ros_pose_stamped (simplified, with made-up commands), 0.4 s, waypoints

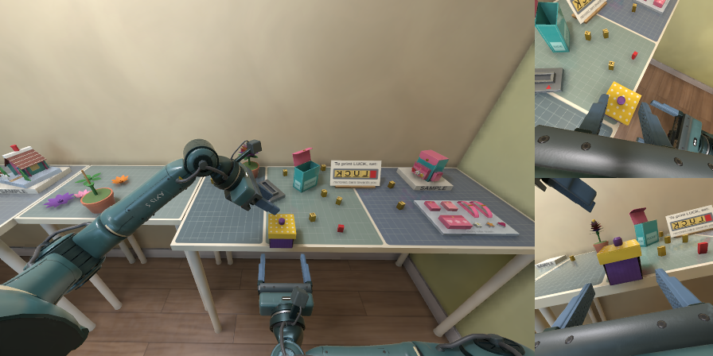R 428 74 736, 96 27 -1, 27 -96 0, 92. L 493 127 863, 38 -58 -72, -85 -53 -1, 46. Base. Camera 114 25 1202, 80 23 -56, 28 -96 0
right_pose: {position: {x: 0.4275, y: 0.0743, z: 0.7360}, orientation: {x: -0.705, y: -0.098, z: -0.696, w: 0.096}}
right_gripper: {position: 0.0915}
left_pose: {position: {x: 0.4933, y: 0.1267, z: 0.8629}, orientation: {x: 0.811, y: -0.451, z: 0.329, w: 0.175}}
left_gripper: {position: 0.0460}
base: {forward: 0.0000, left: 0.0000, turn_left: 0.000}

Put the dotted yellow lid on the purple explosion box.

right_pose: {position: {x: 0.4279, y: 0.0744, z: 0.7356}, orientation: {x: -0.704, y: -0.098, z: -0.696, w: 0.097}}
left_pose: {position: {x: 0.4907, y: 0.1309, z: 0.8708}, orientation: {x: 0.811, y: -0.451, z: 0.328, w: 0.176}}
base: {forward: 0.0000, left: 0.0001, turn_left: 0.000}
